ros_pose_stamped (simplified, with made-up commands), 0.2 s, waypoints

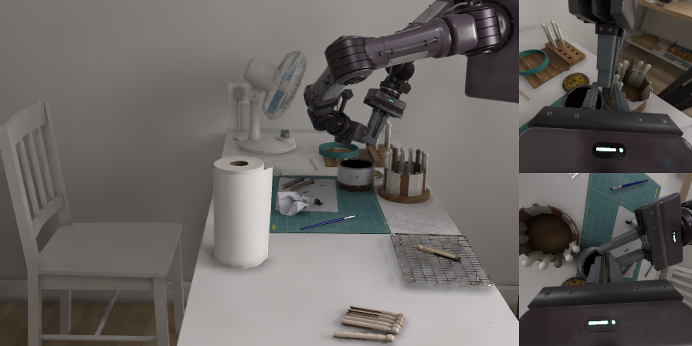R 413 39 174, 13 46 -88, 54 71 45, 13. L 418 56 158, -23 -85 -48, -96 27 0, 26. Base. Camera -503 1811 687, 57 -76 -31, -80 -60 0
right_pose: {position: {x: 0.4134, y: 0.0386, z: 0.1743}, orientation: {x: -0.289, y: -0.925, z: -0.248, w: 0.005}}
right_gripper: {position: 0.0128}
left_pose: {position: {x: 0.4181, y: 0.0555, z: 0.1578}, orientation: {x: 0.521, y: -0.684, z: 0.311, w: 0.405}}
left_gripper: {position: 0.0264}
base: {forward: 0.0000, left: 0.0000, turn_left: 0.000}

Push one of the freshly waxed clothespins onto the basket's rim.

right_pose: {position: {x: 0.4088, y: 0.0386, z: 0.1750}, orientation: {x: -0.301, y: -0.927, z: -0.225, w: 0.009}}
right_gripper: {position: 0.0004}
left_pose: {position: {x: 0.4281, y: 0.0942, z: 0.1796}, orientation: {x: 0.523, y: -0.686, z: 0.307, w: 0.402}}
base: {forward: 0.0002, left: -0.0001, turn_left: 0.000}
